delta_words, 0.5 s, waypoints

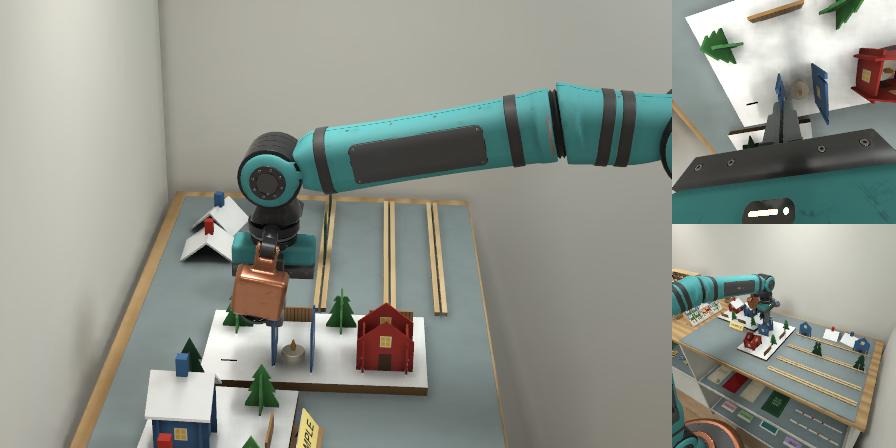R -72 801 1355, 0 100 0, 100 0 -4, 2. Base. Camera 893, 1 44 90, 100 -2 0

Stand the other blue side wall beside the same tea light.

R down 10 tipaway 0 close 2 B500500500
